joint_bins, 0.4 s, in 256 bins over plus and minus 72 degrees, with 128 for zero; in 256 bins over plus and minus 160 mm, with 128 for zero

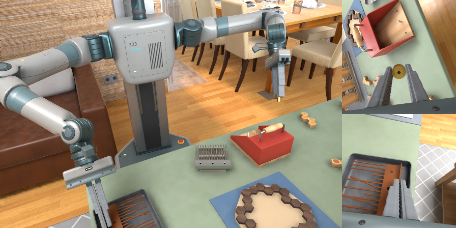R joints 99 44 -112 93 -117 46 55, 810 -276 54, 63 10 -77, 16 -99 0, 2. L joints 68 94 -62 128 -96 55 115, 529 442 143, 60 -24 -77, -76 14 -64, 29. Torso joints 550. Camera 1260 -182 653, -81 20 -55, 28 96 -7

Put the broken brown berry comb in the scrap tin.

126 127 126 127 125 125 131 1 128 128 128 128 128 128 128 46 127
